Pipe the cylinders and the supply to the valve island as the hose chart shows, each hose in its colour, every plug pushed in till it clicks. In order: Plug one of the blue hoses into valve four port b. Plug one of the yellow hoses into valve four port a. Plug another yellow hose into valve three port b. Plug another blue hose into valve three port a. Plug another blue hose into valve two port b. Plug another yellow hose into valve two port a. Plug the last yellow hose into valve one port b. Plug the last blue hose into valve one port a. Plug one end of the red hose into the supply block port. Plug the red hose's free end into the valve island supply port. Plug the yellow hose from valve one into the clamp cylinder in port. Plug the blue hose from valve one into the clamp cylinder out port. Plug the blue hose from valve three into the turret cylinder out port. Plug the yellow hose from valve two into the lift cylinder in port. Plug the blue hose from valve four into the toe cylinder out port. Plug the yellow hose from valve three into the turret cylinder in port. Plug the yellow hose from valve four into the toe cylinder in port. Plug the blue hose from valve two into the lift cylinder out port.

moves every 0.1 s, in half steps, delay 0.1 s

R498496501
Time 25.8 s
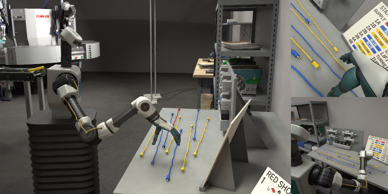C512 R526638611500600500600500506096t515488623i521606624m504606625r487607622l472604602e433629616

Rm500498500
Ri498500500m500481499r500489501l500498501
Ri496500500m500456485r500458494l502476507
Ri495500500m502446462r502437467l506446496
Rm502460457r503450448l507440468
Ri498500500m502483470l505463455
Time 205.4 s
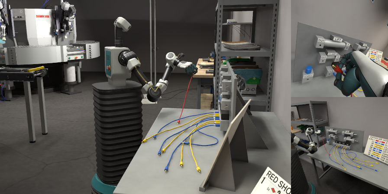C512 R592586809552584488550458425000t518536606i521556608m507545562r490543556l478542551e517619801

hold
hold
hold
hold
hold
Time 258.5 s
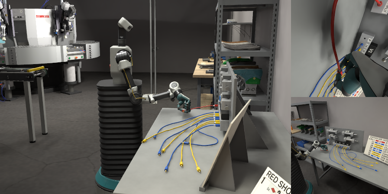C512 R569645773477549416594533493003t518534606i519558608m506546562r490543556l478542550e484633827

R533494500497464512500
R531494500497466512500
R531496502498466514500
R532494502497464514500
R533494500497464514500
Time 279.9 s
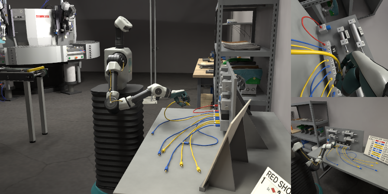C512 R574621737569568477565455561003t518534606i519559608m507545563r490543555l478542551e452625744

R566478558508466485500
R570476559508466485500
R574478560507464487500
R577478563507464487500
R579478563505468487500
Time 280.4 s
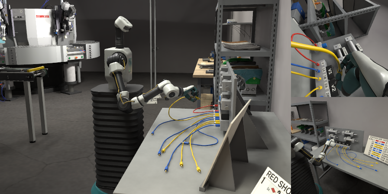C512 R591616752580560502540445573003t518534606i519559608m507545563r490543555l478542551e470626749

R581478564505470487500
R580480559504474491500
R576482550504478493500
R569488538503488495500
R558494525500496498500
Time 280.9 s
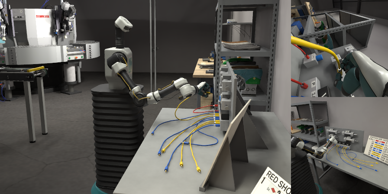C512 R613612767582552523517439577003t518534606i519559608m507545563r490543555l478542551e496619760

R534496513
hold
Rt502518489i504483489
Rt501514492i503486492m500501499
Rt500509495i502491495r499500499l500501499
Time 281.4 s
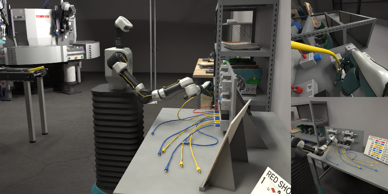C512 R619611769582551524516438577003t518534607i518558608m507545563r490543555l478542551e503614763

Rr499500500l500501500
hold
hold
hold
hold
hold
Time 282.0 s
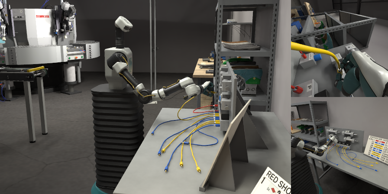C512 R619612769582552524516439577003t517534606i519559608m507546562r489543555l478543551e503614763

hold
R509492498499502496500
R520488493500506494500
R520488493500506494500
R515494498
R510496501
R508494502
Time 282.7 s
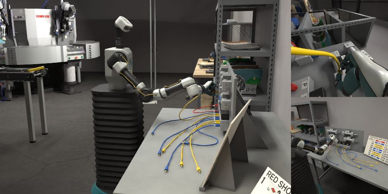C512 R623610768585549521516438577003t517534606i519558608m507546562r489543555l478543551e506612763

hold
Rt502510495m500499501l501499500
R499496504t502512494i502488493
Rt502511494i502489493
Rt501509496i501491495
